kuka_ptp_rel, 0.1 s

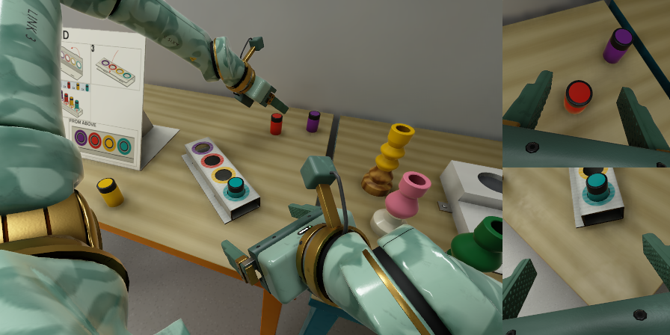R joints 93 1 -82 122 -151 74 20, 348 202 97, 13 78 -62, 99 -15 2, 108. L joints -10 131 -7 99 -7 5 -49, 637 468 100, 75 -10 -65, -13 -99 0, 66. Torso joints 174. Base. Head 49 41. Camera 200 64 393, 50 56 -66, 75 -66 0

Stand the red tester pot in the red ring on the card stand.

L: PTP_REL {A1 -0.21, A2 0.28, A3 0.05, A4 -0.10, A5 0.18, A6 -0.03, A7 0.20}
